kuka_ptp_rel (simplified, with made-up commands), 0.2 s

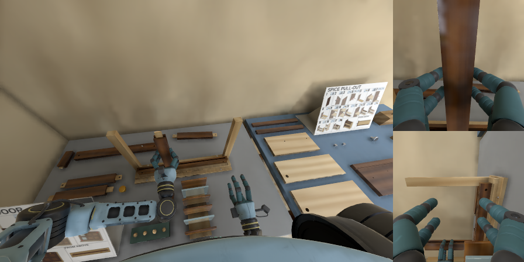R joints -43 42 -39 114 -113 -63 -52, 289 -207 899, 100 -1 0, 0 0 -100, 67, tips 19 -41 131, 19 41 131, -19 42 131, -19 -41 131. L joints 38 33 -102 111 123 92 17, 443 79 953, 100 0 0, 0 -100 0, 36, tips 19 25 130, 19 -27 131, -19 -27 131, -19 25 130. Torso joints 771. Base. Camera 127 -12 1467, 63 -10 -77, -16 -99 0

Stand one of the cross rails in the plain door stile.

L: PTP_REL {A1 -0.44, A2 -0.35, A3 -0.08, A4 -1.15, A5 -0.36, A6 -0.21, A7 0.72}
L: GRIP(21.5)
